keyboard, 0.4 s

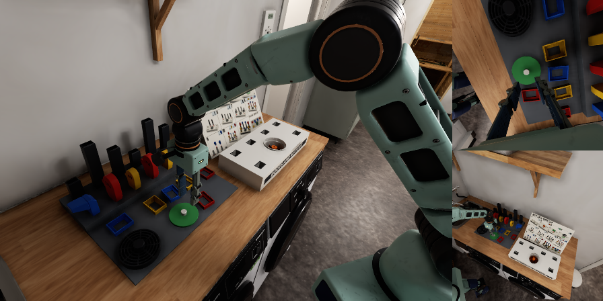R -69 515 482, 0 100 0, -79 0 62, 40. Base. Camera 604, 5 58 81, 100 -9 0

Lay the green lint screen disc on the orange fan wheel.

> a10 f21 s10
